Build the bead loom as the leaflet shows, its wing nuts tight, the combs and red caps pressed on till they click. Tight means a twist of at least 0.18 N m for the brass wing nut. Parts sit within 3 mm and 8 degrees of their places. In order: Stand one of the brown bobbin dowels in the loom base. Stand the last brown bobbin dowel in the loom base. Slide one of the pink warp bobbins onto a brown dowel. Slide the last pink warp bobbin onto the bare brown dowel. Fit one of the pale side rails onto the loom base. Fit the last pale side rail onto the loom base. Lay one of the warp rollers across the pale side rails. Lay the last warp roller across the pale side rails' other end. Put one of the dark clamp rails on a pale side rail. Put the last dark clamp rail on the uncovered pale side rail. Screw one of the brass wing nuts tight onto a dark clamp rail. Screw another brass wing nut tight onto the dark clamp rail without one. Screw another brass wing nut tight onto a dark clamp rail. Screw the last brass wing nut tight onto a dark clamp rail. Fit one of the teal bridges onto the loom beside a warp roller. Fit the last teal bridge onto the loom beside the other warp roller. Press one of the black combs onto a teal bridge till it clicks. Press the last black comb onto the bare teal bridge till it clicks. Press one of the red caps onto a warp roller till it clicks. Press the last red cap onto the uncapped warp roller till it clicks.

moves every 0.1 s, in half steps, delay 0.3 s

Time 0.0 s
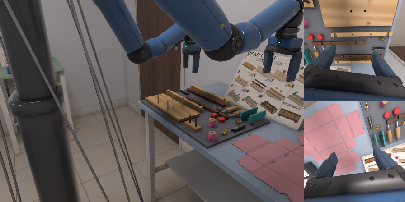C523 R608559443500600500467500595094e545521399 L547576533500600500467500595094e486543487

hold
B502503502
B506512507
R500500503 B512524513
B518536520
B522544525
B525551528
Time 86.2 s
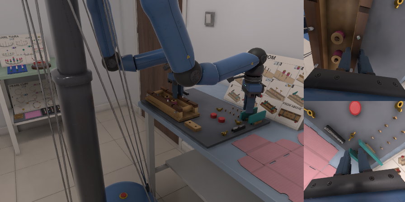C523 R602608477500600500507500600022e530553441 L531611529500600500586500551032e452560520

L501460535500508500490
L501482566500516500500
L501506590500522500500
L502522601501524502500
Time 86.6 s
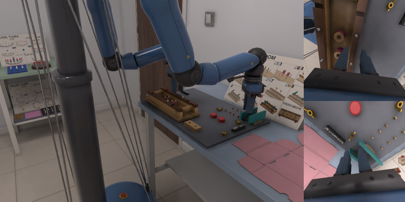C523 R602608476500600500507500600022e530553441 L531602532500600500587499548032e453559520

L501532604501524502500
L500542598500524500500
L501548584502522499500
L501546557502514499500
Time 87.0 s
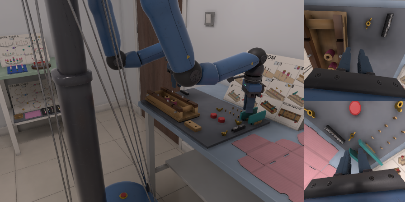C523 R602608477500600500507500600022e530553441 L531605551500600500594500534022e457559523

L500540531502508499500
L499524512
hold
hold
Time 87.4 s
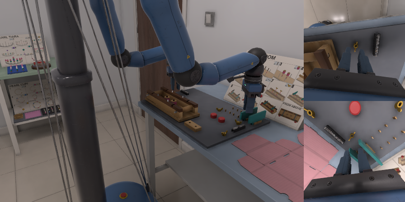C523 R602608477500600500507500600022e530553441 L532615567500600500598500521022e461558529

hold
L503508501
L504518500
L503520501
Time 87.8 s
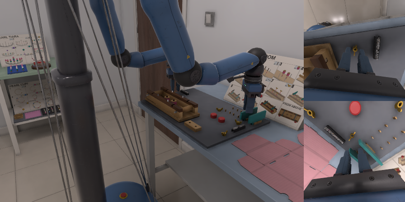C523 R602608477500600500507500600022e530553441 L531616567500600500598500521022e461558529

L500516500
hold
L500502500
L500500500500500500478
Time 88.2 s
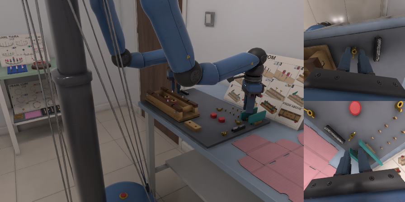C523 R602608477500600500507500600022e530553441 L532620567500600500598500521022e462558529

hold
hold
hold
hold
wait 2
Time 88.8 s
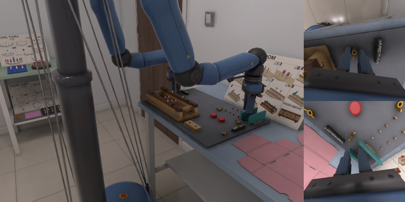C523 R602608477500600500507500600022e530553441 L532621567500600500598500521017e462558529

hold
L499480498500498500500
L495456494500496500500
L486438480500488500500
